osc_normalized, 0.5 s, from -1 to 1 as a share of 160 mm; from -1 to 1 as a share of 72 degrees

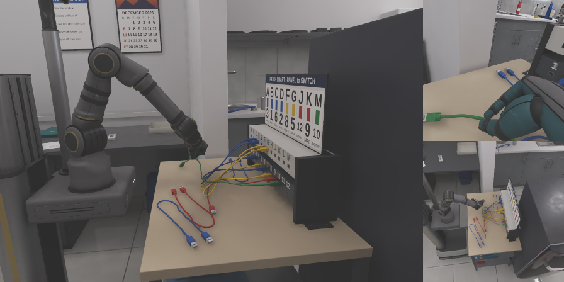R 416 150 76, -28 50 -82, 87 49 0, 0, tips 13 32 104, 13 47 106, 5 36 62. Base. Camera 352 -933 394, 12 97 -23, 99 -13 -3

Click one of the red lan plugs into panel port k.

[0.035, -0.060, -0.204, 0.000, 0.000, 0.000, 1.00, -0.011, 0.007, -0.001, 0.004, -0.011, 0.006, 0.000, 0.000, 0.000, 0.000, 0.000, 0.000]
